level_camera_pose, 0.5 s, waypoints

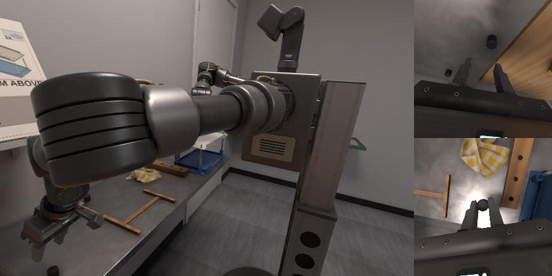R -112 341 887, -42 91 2, 6 0 100, 20. L -354 414 398, -38 92 9, -23 0 -97, 44. Base. Camera 487, 2 28 96, 100 -7 0
R472585472458591502506500600020 L412604350462592509477500403044 B500500500

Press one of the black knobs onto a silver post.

R477567489458591505513500599000 L418602344474596506476500403044
